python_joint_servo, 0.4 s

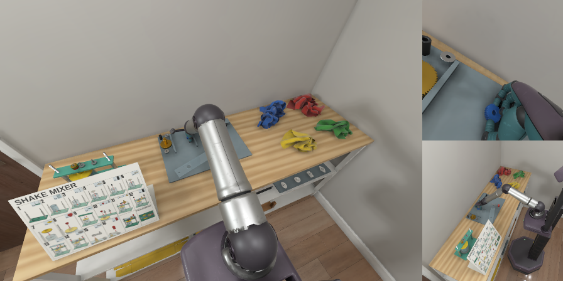R joints 4 73 3 63 -48 10 51, 755 -23 6, 0 0 -100, 98 -18 0, 15, tips 17 25 107, 18 66 108, 6 43 74, -10 40 66, -21 39 59. Torso joints 810. Base. Camera 16 125 833, 61 -24 -75, -37 -93 0
arm.servo_j([0.063, 1.279, 0.059, 1.097, -0.830, 0.169, 0.893])
arm.gripper.move(0.015)
arm.move_thumb(0.017, 0.025, 0.107)
arm.move_index(0.018, 0.066, 0.108)
arm.move_middle(0.006, 0.043, 0.074)
arm.move_ring(-0.010, 0.040, 0.066)
arm.move_little(-0.021, 0.039, 0.059)
torso.move(0.810)
base.move(0.000, 0.000, 0.000)

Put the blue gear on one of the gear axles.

arm.servo_j([0.067, 1.264, 0.068, 1.109, -0.829, 0.179, 0.885])
arm.gripper.move(0.000)
arm.move_thumb(0.017, 0.030, 0.105)
arm.move_index(0.019, 0.060, 0.106)
arm.move_middle(0.006, 0.043, 0.071)
arm.move_ring(-0.010, 0.040, 0.063)
arm.move_little(-0.020, 0.039, 0.056)
